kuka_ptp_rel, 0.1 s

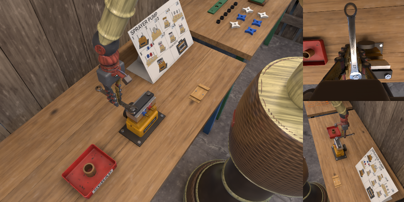R joints 0 53 6 94 3 25 18, 657 14 185, 1 2 -100, -35 -94 -2, 17. Torso joints 456. Camera 354 503 902, 18 -58 -80, -96 -29 0

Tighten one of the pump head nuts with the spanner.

PTP_REL {A1 0.23, A2 -0.12, A3 0.10, A4 0.13, A5 -0.05, A6 -0.14, A7 1.44}
GRIP(0.4)
